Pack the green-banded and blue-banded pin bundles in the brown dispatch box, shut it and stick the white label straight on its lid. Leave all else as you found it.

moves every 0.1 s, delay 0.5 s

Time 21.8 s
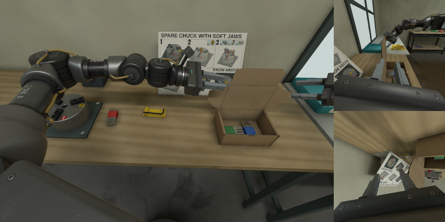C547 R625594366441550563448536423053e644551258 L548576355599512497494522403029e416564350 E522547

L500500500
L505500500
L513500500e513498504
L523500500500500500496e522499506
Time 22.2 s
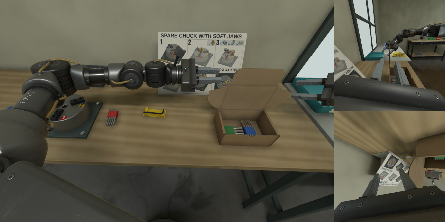C547 R625594366441550563448536423053e644551258 L546574360600500496496524403029e414569349 E522547

L531500500e530501507
L533501499500500500487e531503506
L529500499e528500505
L520499499502500500500
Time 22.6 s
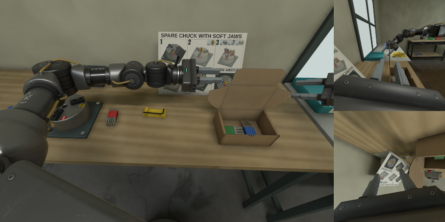C547 R625594366441550563448536423053e644551258 L546574360600500496496524403029e415570349 E522547

L510499499506499500500
L503500500510499499500
L500500500514500499500
L500500499517500499500
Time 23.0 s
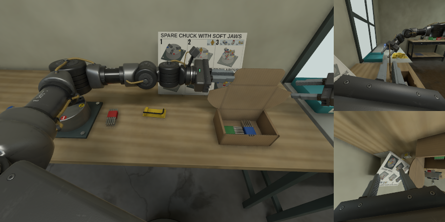C547 R625594366441550563448536423053e644551258 L559575359600500495495524403014e425570352 E522547

L500500497518500500500
L500501495519500500500
L499501493520500499500
L499501493521500499500
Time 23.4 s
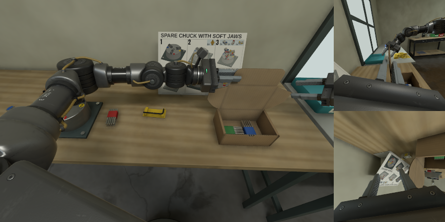C547 R625594366441550563448536423053e644551258 L563574359600500496496531405014e431569352 E522547

L499502493521500499500e500493501
L499502494521500499500e500493501
L499503494521500499500
L499503494521500500500
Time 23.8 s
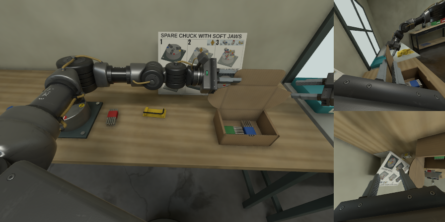C547 R625594366441550563448536423053e644551258 L563574358600500496496556417015e431568353 E522547

L499504494521500500500
L499505495521500500500
L500505495521500499500
L500506496521500499500
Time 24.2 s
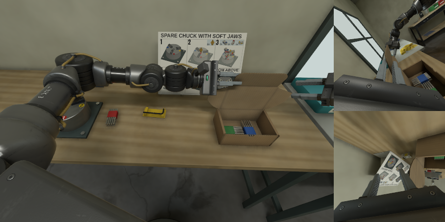C547 R625594366441550563448536423053e644551259 L563575355600499496498577437016e431566353 E522547

L499507496521500499500
L499507496521500500500
L499507496521500500500e502495501
L499508496521500500500
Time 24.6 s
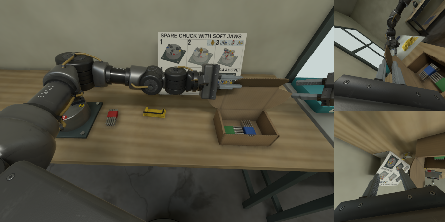C547 R625594366441550563448536423053e644551259 L563576353600500496498592461016e431565353 E522547

L500508497521500500500
L500507498519500500500
L500506499515500500500
L500504499509500500500
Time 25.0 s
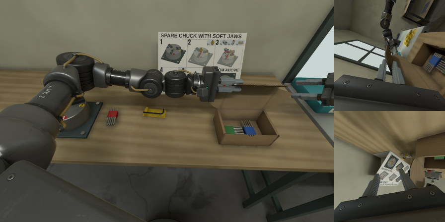C547 R625594366441550563448536423053e644551259 L562578351600500496500599489016e431566353 E522547

L500503500504500500500
hold
hold
hold
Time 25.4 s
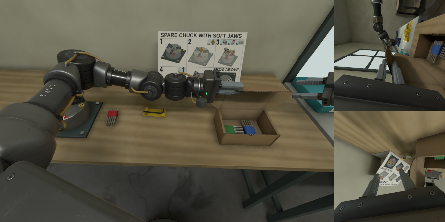C547 R625593366441550563448536423053e644550259 L563580349600500495501599517015e432564353 E522547

L499497505490500501526
L497492510479500501531
L487488514469500501500
L474487514465499501500e472495496
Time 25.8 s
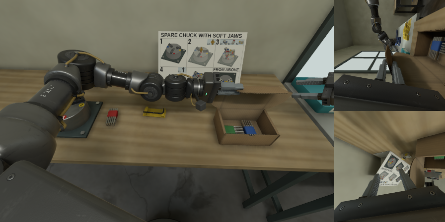C547 R625593366441550563448536423053e644550259 L563580349600500495501597522015e432564353 E522547

L460489512467496502500e459492493
L453491509470492503500e453490490
L456496510472487505500e456489489
L465499512474482507503
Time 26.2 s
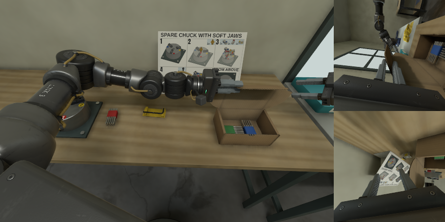C547 R625594366441550563448536423053e644550258 L562578351600500495500600505025e431564353 E522547

L472505514475480508500
L477511514477479508504
L481515516478477507500
L484518516478477507500
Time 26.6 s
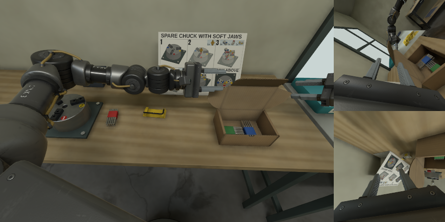C547 R625594366441550563448536423053e644551258 L546575356600503503499592460046e417563351 E522547

L487522515478476507500e514478505
L491524514479476506500e524471508
L495525512480475505500e534471509
L498525510481476504500e543472510
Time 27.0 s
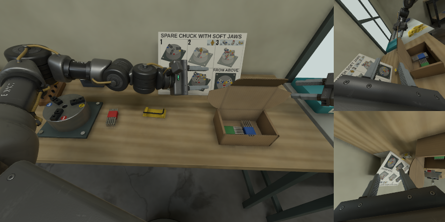C547 R625594366441550563448536423053e644551258 L535578361594518527505573432050e406557348 E522547

L501520507484480503500e543475508
L503515504488485501500e537479505
L502509501493491501500e524486502
L500503500
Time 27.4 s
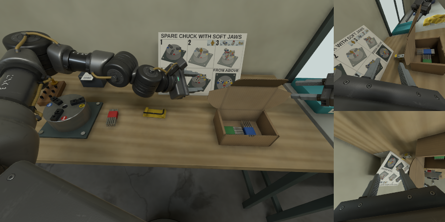C547 R625594366441550563448536423053e644551258 L530587367580537548525552419050e411549349 E522547

hold
L500500500500500500500
hold
R496500502 L504500501
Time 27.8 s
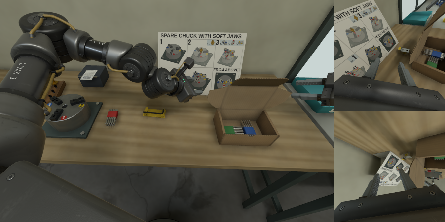C547 R625594366441550563448536423053e644551258 L530594370565549558545537418050e425540352 E522547

R488500506 L511500504
R481500507 L516500505
R481500505 L517500504
R485499498502500500500 L513499497502500500500
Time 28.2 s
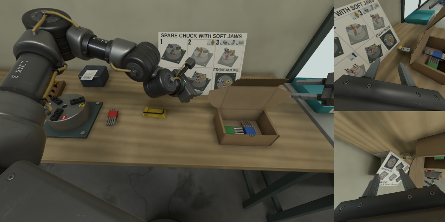C547 R625594366441550563448536423053e644551258 L530594370564550558546536419050e428538352 E522547

R491498490506500500500 L507498490506500500500
R495497485508500500500 L503498485508500500500
R497498484508500500500 L501498484507500499500
R496499485505500500500e511503480 L502499484505500499500
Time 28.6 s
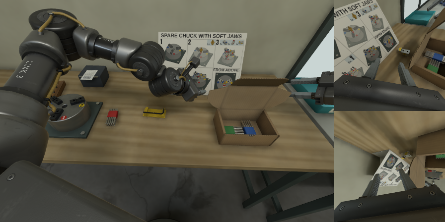C547 R620594368441550563448536423053e643551259 L535594371564550558546536419050e432539353 E522547

R494500485 L504500485
R491500485499499500500 L507501485500501500503
R487501486497496500500 L511501485497504500503
R486501489497492499500 L513502487496508501500
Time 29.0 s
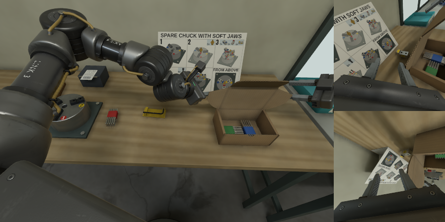C547 R617594364441545567448542426053e646554254 L537594368564546562546542422050e437539353 E522547

R486500493497488499500 L513501492496512501500e483512502
R486500496498484499500 L512501495498515501500e475515501
R485500498498482499500 L512500497499518500500
R484500499498480499500 L514499498499520500500
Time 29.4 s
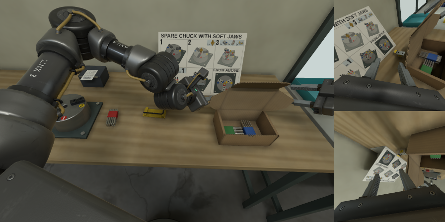C547 R616594359441544568448544427053e650555247 L539594362564544563545545423050e443538353 E522547

R484500500498480499500 L515499499499520500500
R484500501499479500500 L516499499499520501500
R484500501499480500500 L516499498499520501500
R485500500499481499500 L516499499499519500500
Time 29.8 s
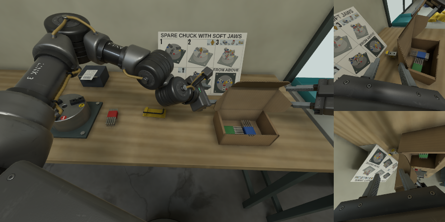C547 R610594355431547554463542417053e648552250 L544595358573548549530542414052e438541353 E522547

R485500500499482499500 L515499499499518500500e506501501
R486500500500484499500 L513499499500516500500e510500501
R486499501500485499500 L512500499500514500500e510500501
R490501498502487499487 L509503496501512501488e510499500
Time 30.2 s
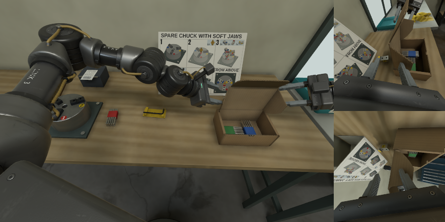C547 R604594355419549532488540409053e640547264 L550594358583549526504541409053e432547353 E522547

R495501495505490498500 L505502493504510502500e507495500
R499503490508492497500 L501503490509508502500
R499499488512493497500 L501500489513507502500
R498502488514493497500 L501502488514506502500
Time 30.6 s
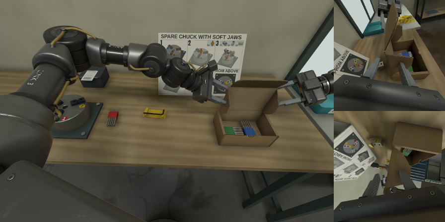C547 R599595355414550512510540409053e629545277 L556595357587550504482540410053e433548354 E522547

R497501489516493497500 L502501489515507502500
R497502490515492496500 L502502489516508502500
R497502489515492496500 L502503489516508503500
R497503489515491496503 L502503489516508503503
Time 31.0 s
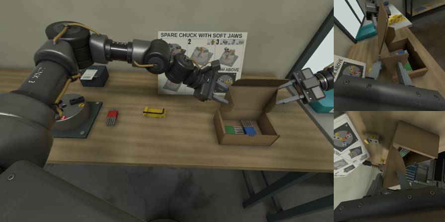C547 R597594353414552504523544413041e624543281 L557594355586551496470544416041e436546353 E522547

R497504488516491496500 L502503488516509503500
R496504489516490496500 L503504488516509503500
R496505489516490495500 L503505488516510504500e513487498
R497506490515490495500 L503506489516510504500
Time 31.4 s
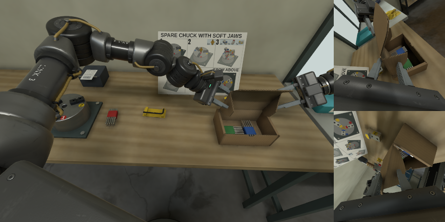C547 R596595349417555506533559427041e630539274 L558595351584554499460559430041e438543353 E522547

R497506490515490495500 L503507489515511504500
R497507490515489495500 L503508489515511504500
R497508490516488495500e504497494 L503508490516512504500
R497507492512490496500e504500495 L502506492513510504500
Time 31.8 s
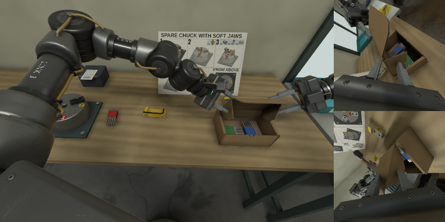C547 R595597345419559508547572449044e634536269 L558597346581558502449572453041e441540353 E522547

R497503496507494497500e502501498 L502503495
hold
hold
hold
